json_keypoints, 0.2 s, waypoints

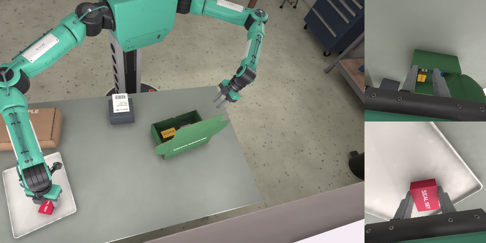R 619 -699 21, 18 -17 -97, 66 75 -1, 46. L 600 159 152, -5 -46 -88, 99 -12 1, 30. Base. Camera 976 -491 1058, -35 40 -85, 54 82 17
{"right": {"points": [596.9, -678.9, 137.7, 596.6, -724.0, 21.6, 640.5, -674.4, 21.2]}, "left": {"points": [605.7, 214.4, 258.5, 624.4, 155.8, 152.5, 574.7, 162.0, 152.1]}, "base": [0.0, 0.0, 0.000]}

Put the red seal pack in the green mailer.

{"right": {"points": [591.2, -651.1, 197.7, 591.6, -695.4, 81.7, 633.9, -647.5, 81.1]}, "left": {"points": [605.2, 214.5, 258.6, 624.3, 155.8, 152.7, 574.6, 162.1, 152.1]}}
